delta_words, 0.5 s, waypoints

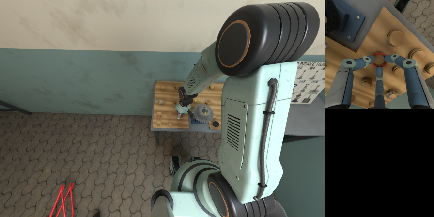R 123 688 318, 0 100 0, -100 0 -7, 28, tips 0 -22 146, 19 11 146, -19 10 146. Base. Camera 1507, 0 89 46, 100 0 0

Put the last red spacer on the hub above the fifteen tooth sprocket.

R left 7 up 87 away 2 close 15t500504499i494497497m507497497 B500500500
